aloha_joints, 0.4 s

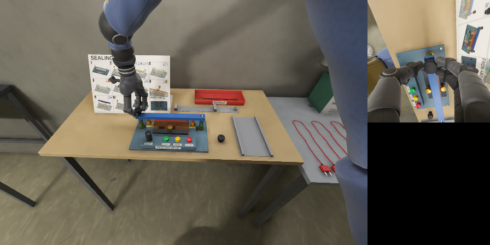R joints 136 -8 -138 100 -30 37 -141, 704 162 121, 0 0 -100, 94 -35 -1, 27, tips 0 -24 176, 15 25 178, -15 26 178. Torso joints 602. Base. Head -4 43. Camera 138 -7 572, 72 -5 -69, -7 -100 0
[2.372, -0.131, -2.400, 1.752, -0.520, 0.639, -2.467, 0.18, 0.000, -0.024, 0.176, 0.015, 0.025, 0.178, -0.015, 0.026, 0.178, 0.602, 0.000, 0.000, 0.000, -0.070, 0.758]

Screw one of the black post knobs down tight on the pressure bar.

[2.291, -0.066, -2.278, 1.729, -0.722, 0.604, -1.819, 0.06, 0.000, -0.014, 0.173, 0.015, 0.017, 0.176, -0.015, 0.016, 0.176, 0.602, 0.000, 0.000, 0.000, -0.070, 0.758]
